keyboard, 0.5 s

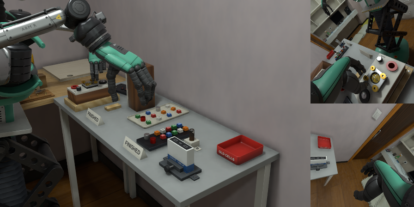R -67 302 767, 1 100 -1, 98 -1 -19, 60, tips 15 9 124, 21 84 125, 4 84 125, -12 85 122, -27 87 109. L -300 514 1575, -1 100 0, -21 0 98, 24, tips 15 -27 124, 24 -66 125, 6 -67 126, -10 -40 66, -21 -40 59. Base. Camera 645, -1 39 92, 100 3 0

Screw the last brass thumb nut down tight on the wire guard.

L> a1 s1 q55 little -1 1 0
